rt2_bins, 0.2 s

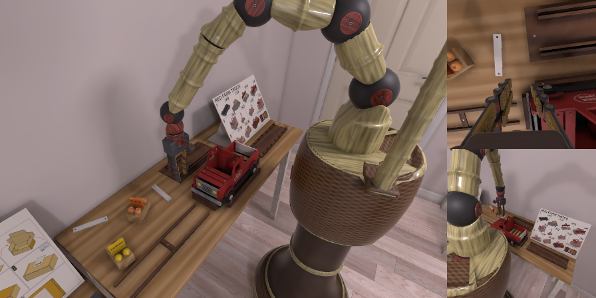R 634 130 113, -1 0 -100, -35 -94 1, 38. Base. Camera 239 781 799, 25 -76 -60, -95 -32 1

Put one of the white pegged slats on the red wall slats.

0 155 140 111 128 129 123 180 128 128 128
